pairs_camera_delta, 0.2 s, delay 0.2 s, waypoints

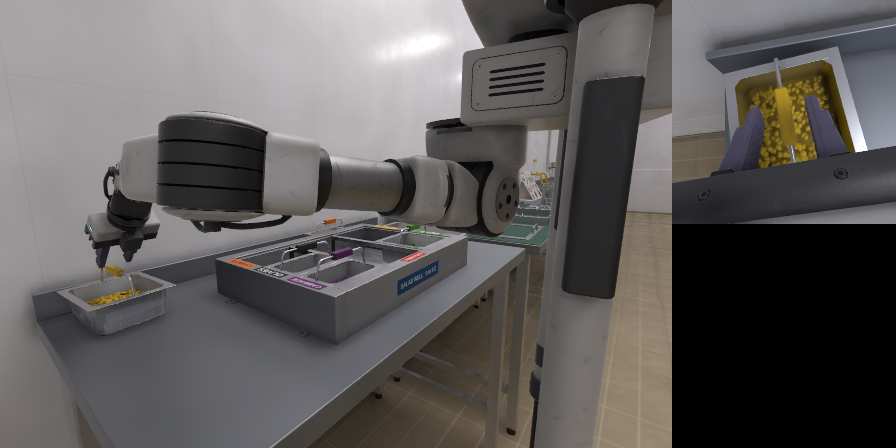R -456 70 703, -53 66 53, 60 -15 79, 40. Base. Camera 312, -2 -98 -17

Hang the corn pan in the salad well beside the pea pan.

position x=-8 y=+28 z=+11 rotation rx=+0.0 ry=-0.1 rz=+0.0 | base forward=+0 left=+0 turn_left=+0.0
